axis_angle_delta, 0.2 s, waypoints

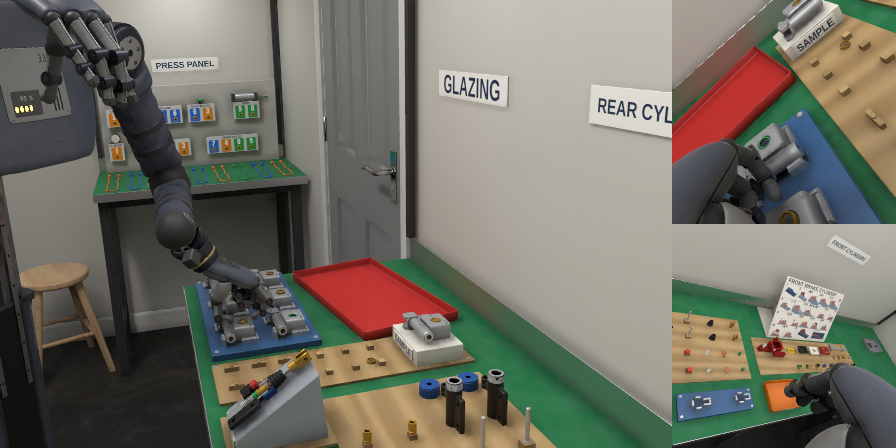R 460 -217 511, 0 0 -100, 100 0 0, 96, tips 15 -12 123, 21 106 124, 4 106 125, -13 107 122, -28 104 102. L 345 206 38, 1 1 -100, -74 -67 -2, 19, tips 17 -23 107, 17 -70 108, 7 -44 68, -10 -40 60, -21 -40 54. Base. Camera 1046 -774 566, -43 86 -27, 90 44 -3

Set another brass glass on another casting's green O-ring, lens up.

right position: 0.0 0.0 0.0
left position: 0.0 0.0 0.3; gripper: 1.9; thumb: 0.0 -0.1 -0.1; index: -0.1 0.0 0.0; middle: 0.0 0.0 0.5; ring: 0.0 0.0 0.4; little: 0.0 0.0 0.2
base: 0.0 0.0 0.0
